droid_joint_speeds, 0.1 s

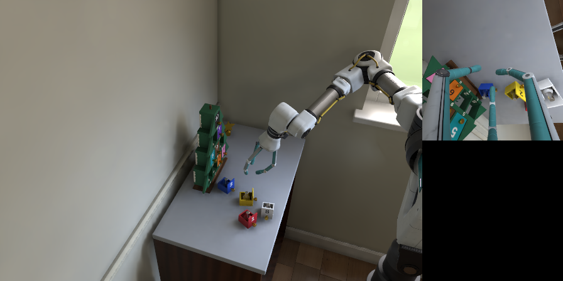R joints 91 65 -112 125 60 -61 -49, 547 -269 848, 29 6 -95, -46 88 -9, 48, tips 0 -38 200, 13 8 200, -33 19 199. Torso joints 361. Base. Camera 294 797 1912, 29 -71 -64, -93 -37 -1

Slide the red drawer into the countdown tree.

[0.02, -0.41, 0.25, 0.08, 0.41, -0.42, 0.66, 0.72, 0.000, 0.000, 0.000, 0.000, 0.000, 0.000, 0.000, 0.000, 0.000, 0.012, 0.000, 0.000, 0.00]
